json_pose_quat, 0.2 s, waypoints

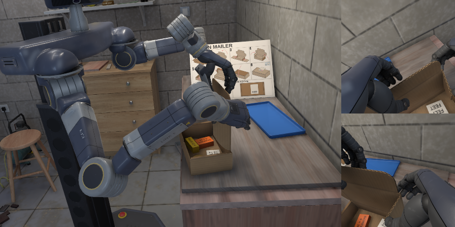R 536 -87 1015, -30 64 -71, 91 42 0, 51, tips 15 9 124, 20 76 125, 4 74 125, -13 76 122, -28 98 106. L 507 7 1073, 6 -17 -98, -95 -30 0, 39, tips 15 -18 124, 21 -72 125, 1 -72 125, -13 -73 122, -28 -73 110. Base. Camera 616 -857 1390, -29 87 -41, 96 28 -9
{"right": {"position": [0.536, -0.087, 1.015], "rotation": [0.323, -0.496, -0.779, -0.206], "gripper": 0.051, "thumb": [0.015, 0.009, 0.124], "index": [0.020, 0.076, 0.125], "middle": [0.004, 0.074, 0.125], "ring": [-0.013, 0.076, 0.122], "little": [-0.028, 0.098, 0.106]}, "left": {"position": [0.507, 0.007, 1.073], "rotation": [0.053, 0.802, -0.590, 0.075], "gripper": 0.039, "thumb": [0.015, -0.018, 0.124], "index": [0.021, -0.072, 0.125], "middle": [0.001, -0.072, 0.125], "ring": [-0.013, -0.073, 0.122], "little": [-0.028, -0.073, 0.110]}, "base": [0.000, 0.000, 0.000]}

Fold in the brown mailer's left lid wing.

{"right": {"position": [0.547, -0.114, 1.040], "rotation": [0.323, -0.496, -0.780, -0.205], "gripper": 0.057, "thumb": [0.015, 0.008, 0.124], "index": [0.021, 0.078, 0.125], "middle": [0.004, 0.078, 0.125], "ring": [-0.012, 0.079, 0.122]}, "left": {"position": [0.510, 0.015, 1.100], "rotation": [0.087, 0.797, -0.583, 0.130], "gripper": 0.071, "thumb": [0.015, -0.002, 0.124], "index": [0.021, -0.091, 0.125], "middle": [0.003, -0.088, 0.125], "ring": [-0.013, -0.090, 0.122], "little": [-0.028, -0.092, 0.108]}, "base": [-0.001, 0.000, 0.000]}
